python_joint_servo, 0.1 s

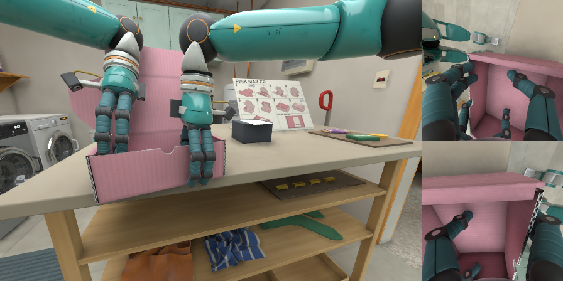R joints 99 46 -72 98 -90 83 62, 483 -43 18, -1 10 -99, -98 -20 -1, 70, tips 0 -44 145, 12 43 147, -12 43 146. L joints 109 41 -81 73 -63 102 69, 473 83 68, -45 3 -89, 87 22 -43, 54, tips 0 35 145, 12 -39 146, -12 -34 146. Torso joints 427. Base. Head -13 15. Camera 192 -20 151, 95 -21 -25, -22 -98 0
right.servo_j([1.736, 0.804, -1.254, 1.716, -1.574, 1.453, 1.081])
right.gripper.move(0.070)
right.move_thumb(0.000, -0.044, 0.145)
right.move_index(0.012, 0.043, 0.147)
right.move_middle(-0.012, 0.043, 0.146)
left.servo_j([1.908, 0.714, -1.411, 1.270, -1.092, 1.783, 1.198])
left.gripper.move(0.054)
left.move_thumb(0.000, 0.035, 0.145)
left.move_index(0.012, -0.039, 0.146)
left.move_middle(-0.012, -0.034, 0.146)
torso.move(0.427)
base.move(0.000, 0.000, 0.000)
head.move(-0.219, 0.253)

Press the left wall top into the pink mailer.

right.servo_j([1.718, 0.784, -1.270, 1.663, -1.544, 1.471, 1.053])
right.gripper.move(0.067)
right.move_thumb(0.000, -0.041, 0.146)
right.move_index(0.012, 0.043, 0.146)
right.move_middle(-0.012, 0.043, 0.147)
left.servo_j([1.906, 0.925, -1.325, 1.516, -1.076, 1.652, 1.277])
left.gripper.move(0.056)
left.move_thumb(0.000, 0.037, 0.146)
left.move_index(0.012, -0.036, 0.147)
left.move_middle(-0.012, -0.036, 0.147)
